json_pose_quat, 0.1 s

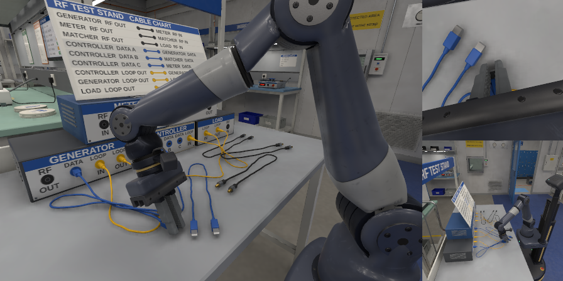R 364 217 16, -42 -8 -90, -18 98 0, 11. Base. Camera 87 426 319, 63 -71 -33, -74 -67 2
{"arm": {"position": [0.364, 0.217, 0.016], "rotation": [0.217, 0.088, -0.972, 0.021], "gripper": 0.011}, "base": [0.000, 0.000, 0.000]}

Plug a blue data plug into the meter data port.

{"arm": {"position": [0.360, 0.219, 0.016], "rotation": [0.217, 0.080, -0.973, 0.020], "gripper": 0.007}}
